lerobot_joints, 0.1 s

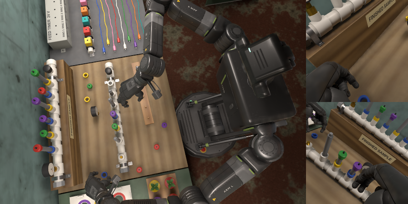R joints 115 39 -92 116 71 -73 76, 500 -63 145, -2 14 -99, 99 15 0, 42, tips 15 18 124, 24 75 125, 6 75 125, -10 40 66, -22 39 59. L joints 81 30 -50 50 84 -71 -15, 692 216 41, -15 -26 -96, -86 50 0, 26, tips 15 -18 124, 15 -76 125, 6 -44 74, -10 -41 66, -21 -40 59. Torso joints 182. Base. Camera 464 193 991, -6 -27 -96, -98 19 0
{"right_j1.pos": 114.7, "right_j2.pos": 38.8, "right_j3.pos": -91.6, "right_j4.pos": 116.2, "right_j5.pos": 71.0, "right_j6.pos": -72.5, "right_j7.pos": 76.3, "right_grip.pos": 44, "right_thumb_x.pos": 15.4, "right_thumb_y.pos": 18.0, "right_thumb_z.pos": 124.1, "right_index_x.pos": 23.8, "right_index_y.pos": 75.3, "right_index_z.pos": 125.5, "right_middle_x.pos": 6.3, "right_middle_y.pos": 75.1, "right_middle_z.pos": 124.9, "right_ring_x.pos": -9.8, "right_ring_y.pos": 40.0, "right_ring_z.pos": 65.8, "right_little_x.pos": -21.6, "right_little_y.pos": 39.3, "right_little_z.pos": 59.0, "left_j1.pos": 81.2, "left_j2.pos": 29.7, "left_j3.pos": -49.8, "left_j4.pos": 50.1, "left_j5.pos": 83.8, "left_j6.pos": -70.7, "left_j7.pos": -15.0, "left_grip.pos": 27, "left_thumb_x.pos": 15.0, "left_thumb_y.pos": -18.5, "left_thumb_z.pos": 124.2, "left_index_x.pos": 15.1, "left_index_y.pos": -75.6, "left_index_z.pos": 125.3, "left_middle_x.pos": 6.0, "left_middle_y.pos": -43.6, "left_middle_z.pos": 74.2, "left_ring_x.pos": -9.7, "left_ring_y.pos": -40.5, "left_ring_z.pos": 65.6, "left_little_x.pos": -21.4, "left_little_y.pos": -39.5, "left_little_z.pos": 59.2, "t1.pos": 181.6, "forward.pos": 0.0, "left.pos": 0.0, "turn_left.pos": 0.0}

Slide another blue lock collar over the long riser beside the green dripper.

{"right_j1.pos": 110.8, "right_j2.pos": 51.4, "right_j3.pos": -90.7, "right_j4.pos": 124.5, "right_j5.pos": 71.6, "right_j6.pos": -66.2, "right_j7.pos": 70.3, "right_grip.pos": 44, "right_thumb_x.pos": 15.5, "right_thumb_y.pos": 17.9, "right_thumb_z.pos": 124.1, "right_index_x.pos": 23.8, "right_index_y.pos": 74.7, "right_index_z.pos": 125.4, "right_middle_x.pos": 6.1, "right_middle_y.pos": 74.6, "right_middle_z.pos": 124.9, "right_ring_x.pos": -9.8, "right_ring_y.pos": 39.9, "right_ring_z.pos": 65.3, "right_little_x.pos": -20.7, "right_little_y.pos": 39.4, "right_little_z.pos": 59.6, "left_j1.pos": 81.2, "left_j2.pos": 29.7, "left_j3.pos": -49.8, "left_j4.pos": 50.1, "left_j5.pos": 83.8, "left_j6.pos": -70.7, "left_j7.pos": -14.9, "left_grip.pos": 27, "left_thumb_x.pos": 15.2, "left_thumb_y.pos": -18.8, "left_thumb_z.pos": 124.3, "left_index_x.pos": 15.1, "left_index_y.pos": -75.5, "left_index_z.pos": 125.3, "left_middle_x.pos": 5.7, "left_middle_y.pos": -43.9, "left_middle_z.pos": 74.1, "left_ring_x.pos": -9.7, "left_ring_y.pos": -40.5, "left_ring_z.pos": 65.7, "left_little_x.pos": -21.2, "left_little_y.pos": -39.5, "left_little_z.pos": 58.7, "t1.pos": 181.5, "forward.pos": 0.2, "left.pos": 0.0, "turn_left.pos": 0.0}
